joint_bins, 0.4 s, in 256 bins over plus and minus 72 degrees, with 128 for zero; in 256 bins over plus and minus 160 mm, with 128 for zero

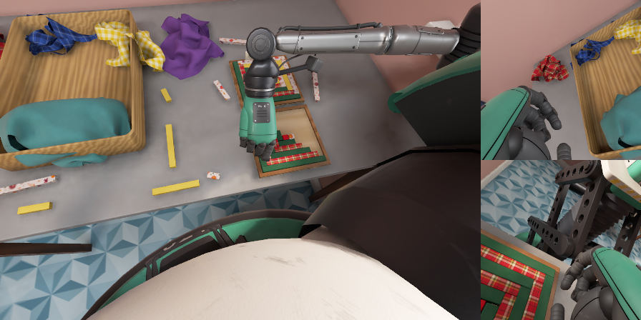R joints 68 66 -82 121 105 -88 -104, 277 -201 50, 1 -2 -100, -91 41 -2, 9, tips 18 30 107, 17 65 108, 7 43 74, -10 40 66, -22 39 59. L joints 49 70 -14 122 68 -93 35, 467 314 302, 0 0 -100, -100 -1 0, 9, tips 18 -30 107, 18 -65 108, 7 -43 74, -10 -41 66, -21 -39 59. Torso joints 244. Base. Head -27 61. Camera 109 -30 492, 32 -23 -92, -46 -89 6

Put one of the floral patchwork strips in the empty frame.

125 102 128 125 119 143 163 24 128 128 128 128 128 128 128 128 128 128 128 128 128 128 128 128 128 128 128 128 128 128 23 128 128 128 128 128 128 128 128 128 128 128 128 128 128 128 128 128 128 128 128 128
